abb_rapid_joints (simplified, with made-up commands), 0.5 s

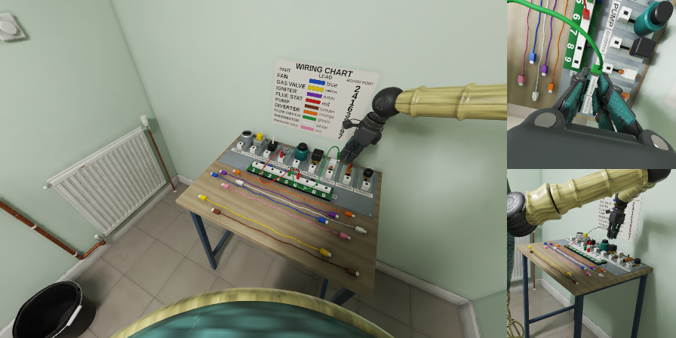R joints 133 53 36 105 -62 -58 -30, 732 -343 188, 8 20 -98, 89 -45 -2, 15. Torso joints 681. Base. Camera 132 1 683, 72 2 -69, 3 -100 0
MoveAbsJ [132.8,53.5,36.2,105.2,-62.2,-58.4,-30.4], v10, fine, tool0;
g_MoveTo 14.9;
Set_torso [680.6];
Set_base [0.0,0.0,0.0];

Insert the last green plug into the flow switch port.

MoveAbsJ [120.8,57.5,42.7,97.8,-54.7,-46.4,-45.2], v200, fine, tool0;
g_MoveTo 7.1;
